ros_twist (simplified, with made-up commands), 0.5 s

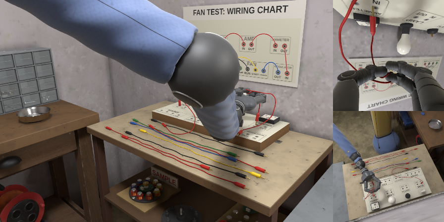R 996 -479 175, 99 17 2, -17 99 0, 0, tips 0 -14 159, 15 2 160, -15 3 160. Base. Camera -93 -909 496, 75 58 -32, 60 -80 -4

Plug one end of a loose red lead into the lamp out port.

twist: {linear: {x: 0.003, y: 0.000, z: 0.000}, angular: {x: 0.00, y: 0.00, z: 0.00}}
gripper: {position: 0.000}
thumb: {thumb_x: 0.000, thumb_y: 0.000, thumb_z: 0.000}
index: {index_x: 0.000, index_y: 0.000, index_z: 0.000}
middle: {middle_x: 0.000, middle_y: 0.000, middle_z: 0.000}
cmd_vel: {linear: {x: 0.000, y: 0.000}, angular: {z: 0.000}}
